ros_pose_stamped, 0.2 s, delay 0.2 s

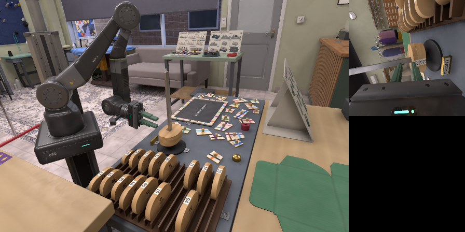R 325 333 101, 80 57 -19, -18 -7 -98, 24. Base. Camera 998 94 464, -81 40 -43, 46 89 -5
pose: {position: {x: 0.3247, y: 0.3333, z: 0.1014}, orientation: {x: -0.675, y: 0.372, z: -0.279, w: 0.573}}
gripper: {position: 0.0241}
base: {forward: 0.0000, left: 0.0000, turn_left: 0.000}

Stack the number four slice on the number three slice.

pose: {position: {x: 0.3912, y: 0.3078, z: 0.1209}, orientation: {x: -0.767, y: 0.426, z: -0.198, w: 0.437}}
base: {forward: -0.0001, left: -0.0001, turn_left: 0.000}
